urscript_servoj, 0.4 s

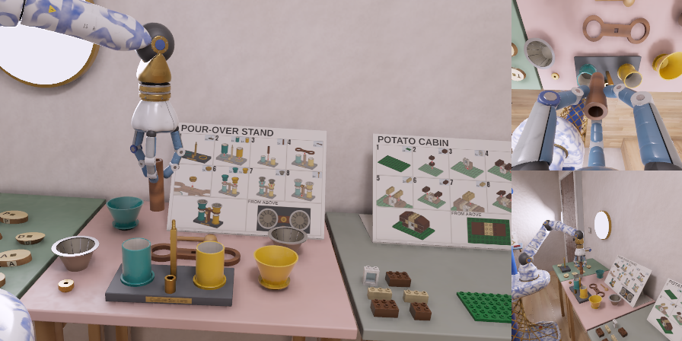R joints -23 40 -75 98 40 74 59, 459 -210 244, 1 0 -100, -49 -87 0, 24, tips 0 -21 146, 17 10 146, -17 10 146. Torso joints 541. Base. Camera -418 -408 537, 95 0 -30, 1 -100 5
servoj([-0.4076, 0.6927, -1.3110, 1.7091, 0.7037, 1.2944, 1.0248])
rq_move(212)
set_thumb([0.000, -0.021, 0.146])
set_index([0.017, 0.010, 0.146])
set_middle([-0.017, 0.010, 0.146])
set_torso([0.541])
set_base([0.000, 0.000, 0.0000])

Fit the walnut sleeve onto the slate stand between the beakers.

servoj([-0.3197, 0.6663, -1.3282, 1.7175, 0.6724, 1.3023, 0.8958])
rq_move(238)
set_thumb([0.000, -0.009, 0.141])
set_index([0.002, 0.001, 0.137])
set_middle([-0.001, 0.001, 0.138])
set_base([0.000, 0.000, -0.0001])
